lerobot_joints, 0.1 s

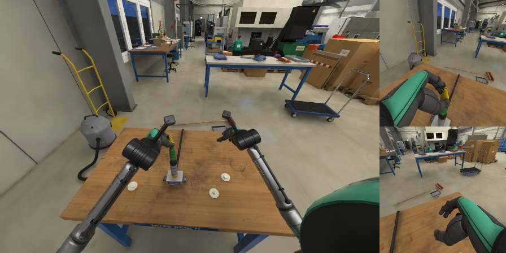R joints -1 21 5 123 -1 -73 81, 499 -325 985, 55 29 -78, 47 -88 0, 38, tips 15 20 124, 23 73 126, 6 73 125, -10 40 66, -22 39 60. L joints 28 11 -46 116 -2 -79 87, 480 -70 1041, 28 -59 -76, -93 -37 -5, 15, tips 15 -32 124, 23 -61 125, 6 -63 125, -10 -43 56, -22 -42 51. Torso joints 344. Camera 100 -27 1414, 75 -25 -61, -30 -95 1
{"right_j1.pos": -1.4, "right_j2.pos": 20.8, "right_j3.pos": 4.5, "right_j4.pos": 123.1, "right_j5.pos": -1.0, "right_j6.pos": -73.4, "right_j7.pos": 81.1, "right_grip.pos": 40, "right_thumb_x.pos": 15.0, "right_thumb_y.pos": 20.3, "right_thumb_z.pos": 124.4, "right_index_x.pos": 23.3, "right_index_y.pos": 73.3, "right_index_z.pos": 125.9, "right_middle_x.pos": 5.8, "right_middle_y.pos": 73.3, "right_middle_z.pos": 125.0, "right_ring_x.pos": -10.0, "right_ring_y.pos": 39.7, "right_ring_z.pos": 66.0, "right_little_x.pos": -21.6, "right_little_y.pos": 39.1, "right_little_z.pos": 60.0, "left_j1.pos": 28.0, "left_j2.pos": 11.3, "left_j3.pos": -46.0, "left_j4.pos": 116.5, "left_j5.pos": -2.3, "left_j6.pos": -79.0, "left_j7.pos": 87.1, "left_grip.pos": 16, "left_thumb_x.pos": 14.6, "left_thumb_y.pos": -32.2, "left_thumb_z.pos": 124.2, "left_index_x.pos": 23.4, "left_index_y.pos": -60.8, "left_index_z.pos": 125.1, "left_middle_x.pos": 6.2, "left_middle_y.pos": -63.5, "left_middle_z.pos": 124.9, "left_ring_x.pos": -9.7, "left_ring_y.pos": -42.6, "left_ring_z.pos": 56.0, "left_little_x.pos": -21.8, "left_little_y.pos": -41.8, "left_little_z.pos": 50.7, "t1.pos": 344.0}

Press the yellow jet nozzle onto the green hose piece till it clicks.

{"right_j1.pos": -1.4, "right_j2.pos": 20.8, "right_j3.pos": 4.5, "right_j4.pos": 123.0, "right_j5.pos": -1.0, "right_j6.pos": -73.3, "right_j7.pos": 81.2, "right_grip.pos": 40, "right_thumb_x.pos": 15.6, "right_thumb_y.pos": 20.3, "right_thumb_z.pos": 124.4, "right_index_x.pos": 23.3, "right_index_y.pos": 73.3, "right_index_z.pos": 125.9, "right_middle_x.pos": 5.8, "right_middle_y.pos": 73.4, "right_middle_z.pos": 125.0, "right_ring_x.pos": -10.0, "right_ring_y.pos": 39.7, "right_ring_z.pos": 66.2, "right_little_x.pos": -20.6, "right_little_y.pos": 39.0, "right_little_z.pos": 60.0, "left_j1.pos": 27.6, "left_j2.pos": 12.2, "left_j3.pos": -47.4, "left_j4.pos": 115.9, "left_j5.pos": -2.8, "left_j6.pos": -77.9, "left_j7.pos": 88.5, "left_grip.pos": 0, "left_thumb_x.pos": 15.1, "left_thumb_y.pos": -47.0, "left_thumb_z.pos": 119.4, "left_index_x.pos": 22.3, "left_index_y.pos": -53.9, "left_index_z.pos": 123.0, "left_middle_x.pos": 5.9, "left_middle_y.pos": -56.4, "left_middle_z.pos": 122.0, "left_ring_x.pos": -9.8, "left_ring_y.pos": -42.8, "left_ring_z.pos": 56.0, "left_little_x.pos": -21.3, "left_little_y.pos": -41.4, "left_little_z.pos": 51.2, "t1.pos": 344.5}
